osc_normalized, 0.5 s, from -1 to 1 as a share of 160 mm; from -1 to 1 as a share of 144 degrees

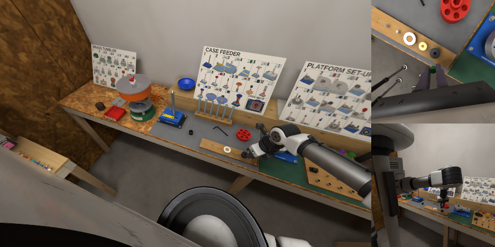R 627 -150 93, 13 12 -98, 67 -74 0, 15. Base. Camera 241 28 672, 60 24 -77, 37 -93 0

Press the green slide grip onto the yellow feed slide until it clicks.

[0.122, 0.754, 0.004, -0.001, -0.002, -0.069, 0.83, 0.000, 0.000, 0.000]
